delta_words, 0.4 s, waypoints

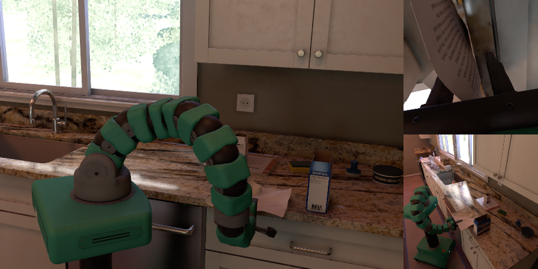R 191 612 1364, 31 5 95, -1 100 -5, 40. Camera 619, 1 26 97, 100 -3 0

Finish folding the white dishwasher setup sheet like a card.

R near 1 tipaway 0 close 33
